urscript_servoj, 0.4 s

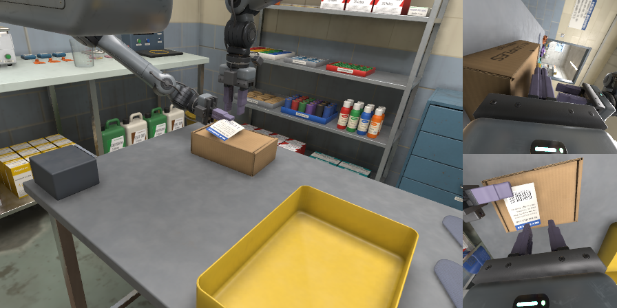R joints 92 21 -110 107 -71 -4 -4, 413 -76 172, 0 0 -100, -2 -100 0, 34. L joints 51 29 -98 66 0 48 -42, 488 -17 102, -2 -99 -13, 0 -13 99, 0. Torso joints 529. Base. Camera -336 -506 451, 78 44 -45, 53 -85 7
servoj([1.6067, 0.3679, -1.9188, 1.8611, -1.2392, -0.0642, -0.0751]) # right
rq_move(163) # right
servoj([0.8969, 0.5016, -1.7063, 1.1560, 0.0077, 0.8443, -0.7323]) # left
rq_move(254) # left
set_torso([0.529])
set_base([0.000, 0.000, 0.0000])

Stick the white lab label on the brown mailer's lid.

servoj([1.4998, 0.2388, -1.9821, 1.7579, -1.1596, -0.1469, -0.0491]) # right
servoj([0.8908, 0.4760, -1.7053, 1.1122, 0.0097, 0.8598, -0.7333]) # left
set_torso([0.527])
